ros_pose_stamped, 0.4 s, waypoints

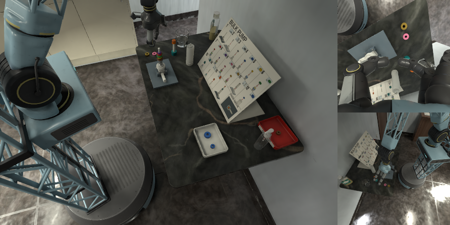R 600 250 896, 5 5 -100, 72 69 7, 20, tips 0 -23 158, 30 125 157, 0 20 160, -30 125 157. Camera 202 -561 1551, 27 48 -83, 84 -54 -4
pose: {position: {x: 0.6004, y: 0.2496, z: 0.8963}, orientation: {x: 0.392, y: 0.919, z: 0.032, w: 0.014}}
gripper: {position: 0.0197}
thumb: {thumb_x: 0.0000, thumb_y: -0.0231, thumb_z: 0.1581}
index: {index_x: 0.0303, index_y: 0.1247, index_z: 0.1570}
middle: {middle_x: 0.0000, middle_y: 0.0200, middle_z: 0.1598}
ring: {ring_x: -0.0303, ring_y: 0.1248, ring_z: 0.1569}

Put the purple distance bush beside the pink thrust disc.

pose: {position: {x: 0.5834, y: 0.1966, z: 0.9491}, orientation: {x: 0.394, y: 0.919, z: 0.013, w: 0.003}}
gripper: {position: 0.0201}
thumb: {thumb_x: 0.0000, thumb_y: -0.0231, thumb_z: 0.1577}
index: {index_x: 0.0303, index_y: 0.1247, index_z: 0.1572}
middle: {middle_x: 0.0000, middle_y: 0.0208, middle_z: 0.1601}
ring: {ring_x: -0.0303, ring_y: 0.1248, ring_z: 0.1572}
